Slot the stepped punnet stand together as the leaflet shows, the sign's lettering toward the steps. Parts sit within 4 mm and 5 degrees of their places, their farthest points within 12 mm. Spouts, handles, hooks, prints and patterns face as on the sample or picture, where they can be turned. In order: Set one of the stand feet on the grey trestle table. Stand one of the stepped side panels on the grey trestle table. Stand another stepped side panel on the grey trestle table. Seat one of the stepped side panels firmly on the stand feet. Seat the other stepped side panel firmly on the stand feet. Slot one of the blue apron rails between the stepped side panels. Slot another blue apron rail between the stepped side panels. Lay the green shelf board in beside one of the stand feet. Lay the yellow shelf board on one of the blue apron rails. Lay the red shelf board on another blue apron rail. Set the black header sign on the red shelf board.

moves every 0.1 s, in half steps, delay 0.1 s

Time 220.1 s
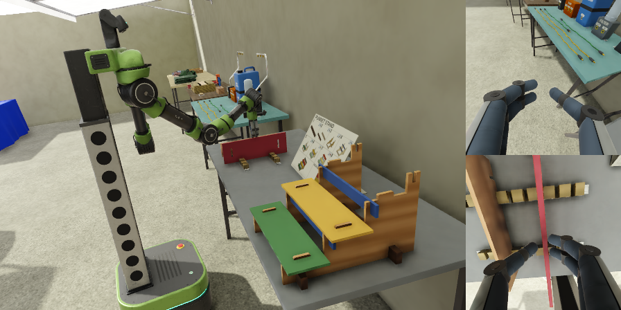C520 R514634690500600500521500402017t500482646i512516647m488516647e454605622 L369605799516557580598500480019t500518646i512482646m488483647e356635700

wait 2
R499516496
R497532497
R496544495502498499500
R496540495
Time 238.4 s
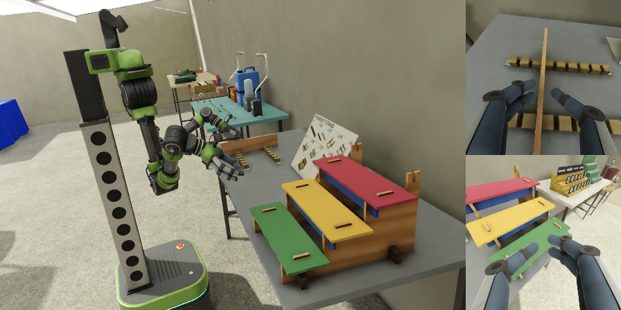C520 R489605493569552449448487416014t500484646i512515647m488515647e410634560 L496643717575564516521500402022t500520646i512481646m488481647e377635690

R467494514522516496500
R474496512516512497500
R483496507 L498498501
R490498503504504499500
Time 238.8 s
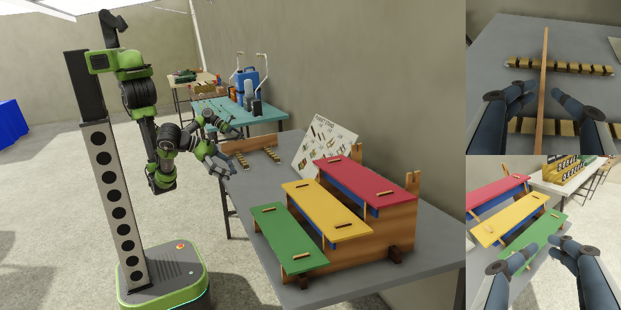C520 R483604495565557450440499420014t500484646i512515647m488515647e408634561 L497644717575564516521500402022t500520646i512481646m488481647e377635690

hold
hold
hold
hold
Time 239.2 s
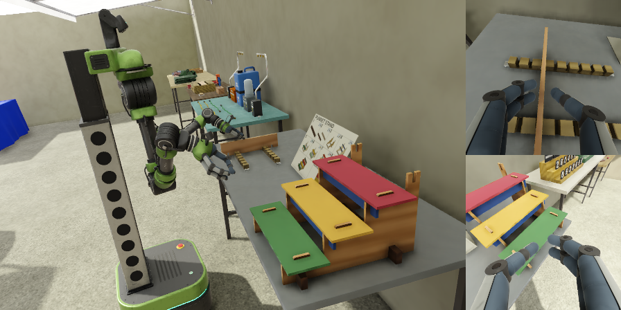C520 R483604495565557450439500421014t500484646i512515647m488515647e408635561 L497644717575564516521500402022t500520646i512481646m488481647e377635690

hold
hold
L497498503
hold
hold
L498498501
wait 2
L511510503t500499500i500501500m500501500
L525522505
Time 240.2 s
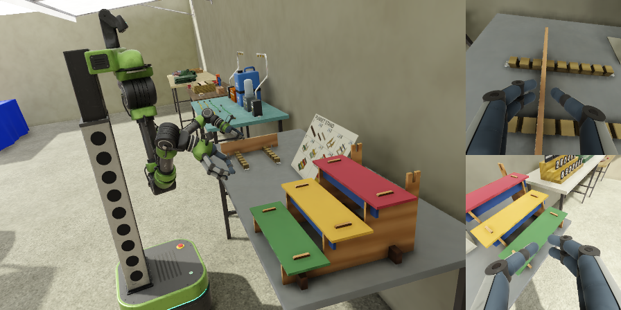C520 R483604495565557450439499421014t500484646i512515647m488515647e408635562 L497644717575564516521500402022t500520646i512481646m488481647e377634690

L536532508502498499500
L541536511
L538536509
L533530507
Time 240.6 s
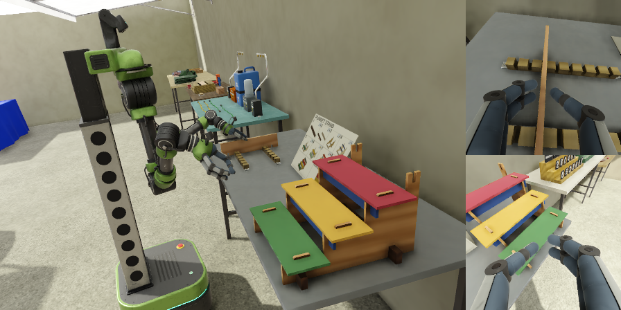C520 R483604495565557450439499421014t500484646i512515647m488515647e408635562 L503649719575564517522501402020t500519646i512482646m488481647e381633691

L520518504
hold
hold
hold
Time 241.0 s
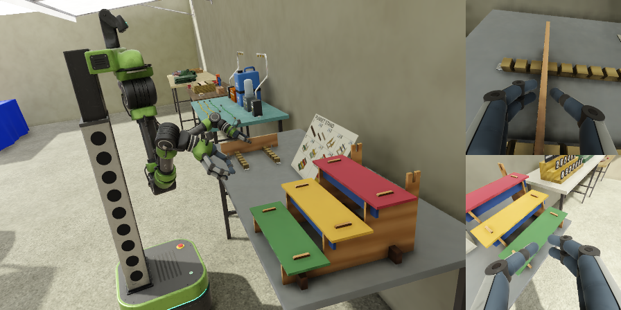C520 R483604495565557450439499421014t500484646i512515647m488515647e408635561 L506653719575564517522501402020t500519646i512482646m488481647e383633692

Lt500495500i500504500m500505500
Lm500506500
Lt500495500i500505500m500506500
Lt500495500i500505500m500506500
Lt500495500i500505500m500506500
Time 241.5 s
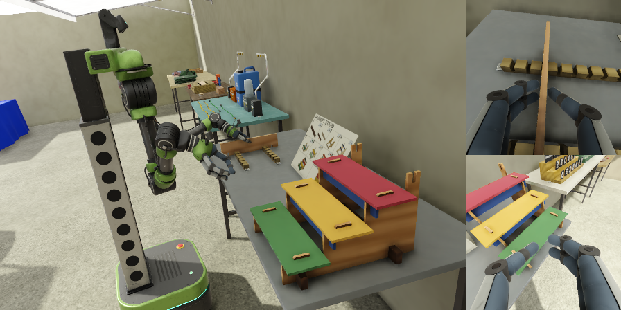C520 R483604495565557450439499421014t500484646i512515647m488515647e408635561 L506653719575564517522501402010t500514646i512486646m488487647e383633692

Lt500495500i500505500m500506500
Lt500499499i500501500m500502499
Lt500488494i500508496m500510495
Lt500477486i500517491m500519490
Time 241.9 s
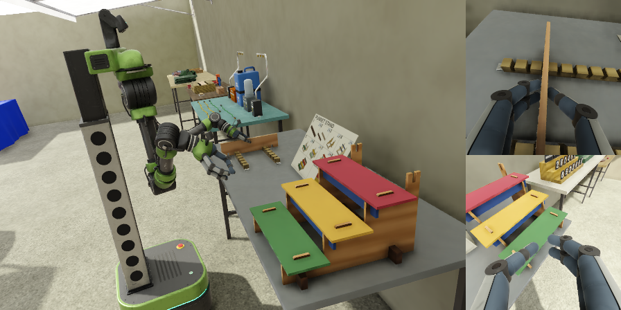C520 R483604495565557450439499421014t500484646i512515647m488515647e408635561 L506653719575564517522501402005t500512646i512489647m488490647e383633692

Lt500470481i500523488m500525487
Lt500471482
Lt500472483
Lm500524487
R498498501
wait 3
L498498501
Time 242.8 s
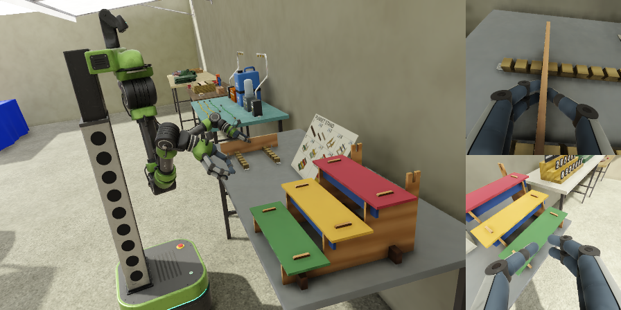C520 R483604495565557450439499421014t500484646i512515647m488515647e408635561 L506653719575564518522501402002t500510644i512490646m488490647e383633692

L498496501
L498480501
L498464501
L498452501
L498454501
L498468501
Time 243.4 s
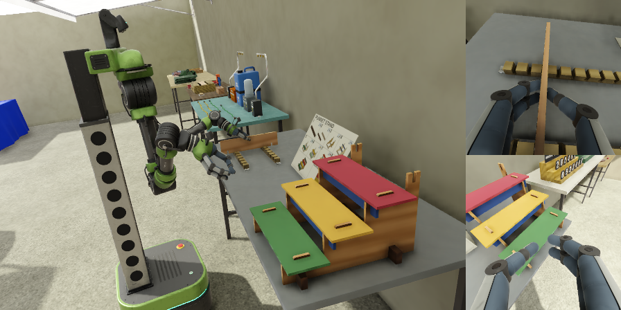C520 R483604495565557450439499421014t500484646i512515647m488515647e408635561 L506647719575564517522501402002t500510644i512490646m488490647e385633693

L498482501
hold
hold
hold
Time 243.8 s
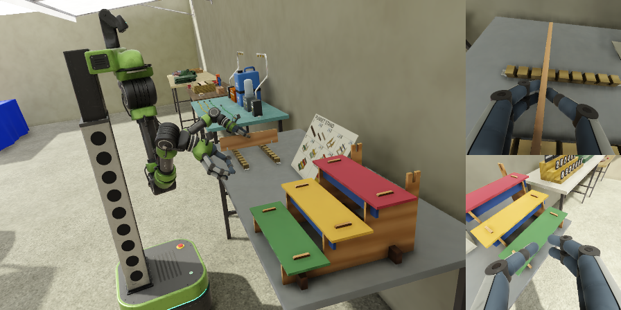C520 R483604495565557450439499421014t500484646i512515647m488515647e408635561 L506645719575564517522501402002t500510644i512490646m488490647e385632693

L498480501t500473484i500523488
L496464501500498500500
L492444509501492504500
L488438516500484508500
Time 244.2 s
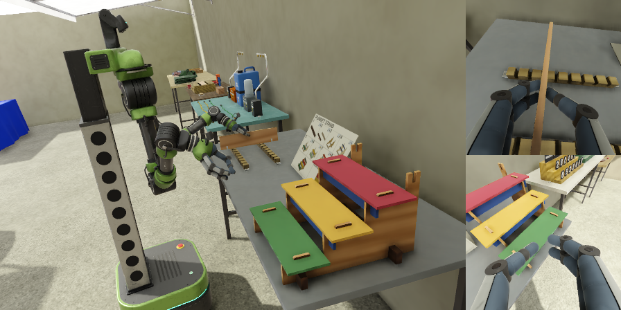C520 R483604495565557450439499421014t500484646i512515647m488515647e408635561 L506640720574565518523501403002t500510644i512490646m488490647e386632693

L485438527501476510500
L482444539501468510500
L481448549501462510500
L482444558503458510500
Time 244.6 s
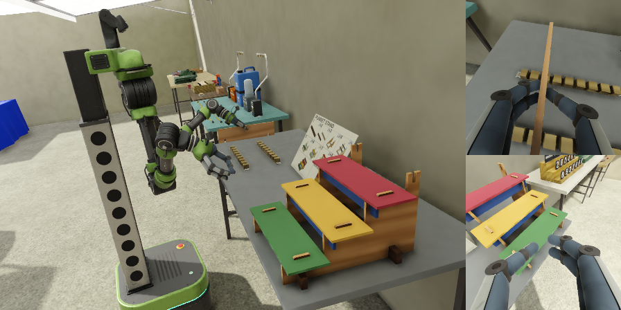C520 R483604495565557450439499421014t500484646i512515647m488515647e408635561 L504631726566569530538503408002t500510644i512490646m488490647e389631694

L483438563504456507500
L484434565506454505500
L483426570505454503500
L482420572505454503500
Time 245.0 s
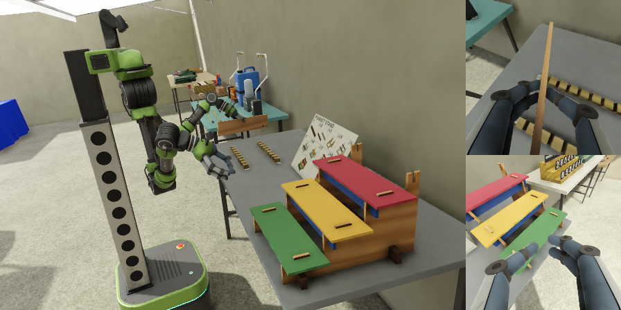C520 R483604495565557450439499421014t500484646i512515647m488515647e408635561 L501621737554570547560507420002t500510644i512490646m488490647e394629696

L482414574505454503500
L481412575507454502500
L481410575505456503500
L479410575505456503500
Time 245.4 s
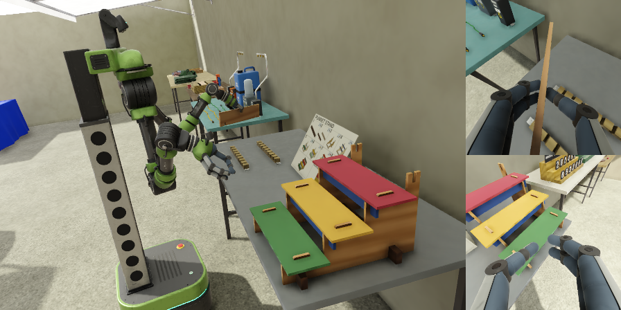C520 R483604495565557450439499421014t500484646i512515647m488515647e408635561 L498607749539569561578510439002t500510644i512490646m488490647e403624700

L479410575504456505500
L478414573504454507500
L478416571503454510500
L477420570501454510500
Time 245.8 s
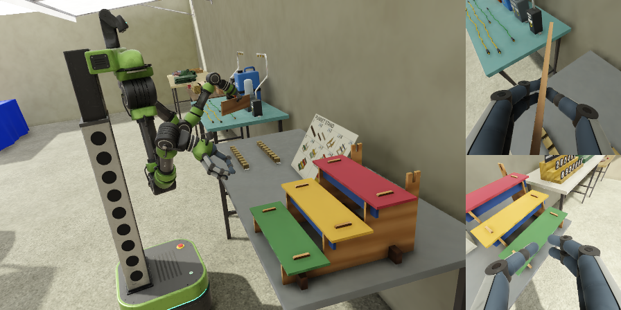C520 R483604495565557450439499421014t500484646i512515647m488515647e408635561 L494591764516569570592515464002t500510644i512490646m488490647e414615706

L478426567500456513500t500474485i500524487m500525486
L480430566498456513500
L480434566498458513500
L483436568498458513500
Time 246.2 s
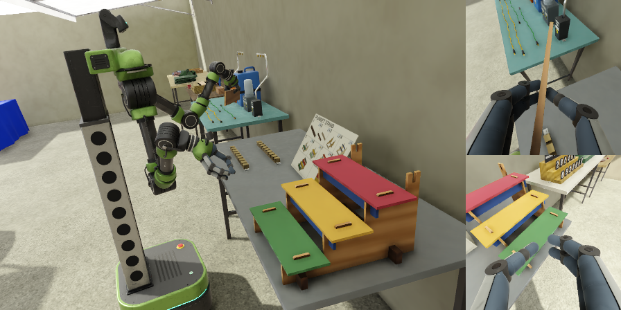C520 R483604495565557450439499421014t500484646i512515647m488515647e408635561 L491581773496570571597521485002t500510644i512490646m488490647e425603712

L483440570500458513500
L486444573500458513500
L488450570501462510500
L488456566502468506500
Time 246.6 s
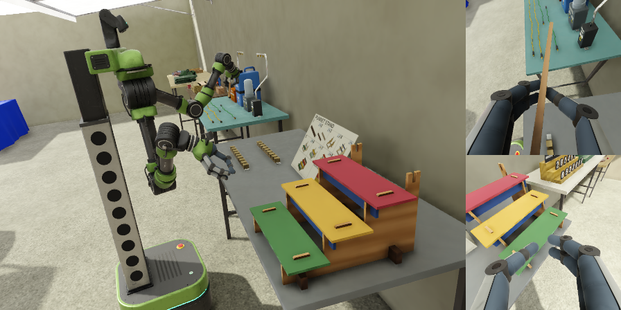C520 R483604495565557450439499421014t500484646i512515647m488515647e408635561 L488572785474570567596528508002t500510644i512490646m488490647e432590719

L489466555501476504500
L492474544502484501500
L495484526
L497492511502496499500
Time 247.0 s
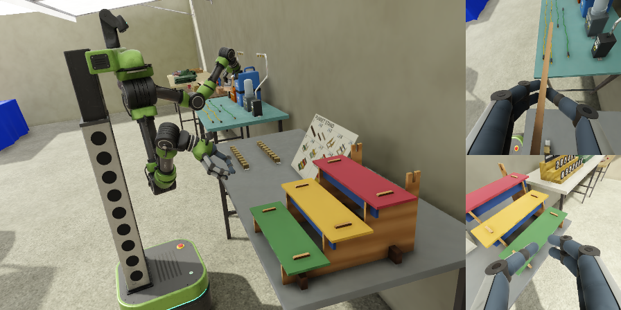C520 R483604495565557450439499421014t500484646i512515647m488515647e408635561 L487568793465569564594530519002t500510644i512490646m488490647e434582723

L497496503
hold
hold
B500499500
B501496499
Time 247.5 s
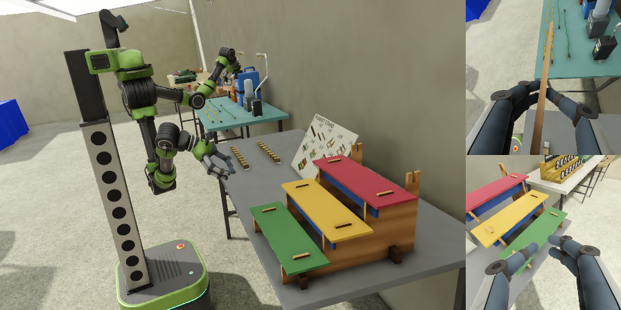C520 R483604495565557450439499421014t500484646i512515647m488515647e408635561 L487568794465569564593530520002t500510644i512490646m488490647e434582723

B501491497
B502485495
B503479494
B504475493
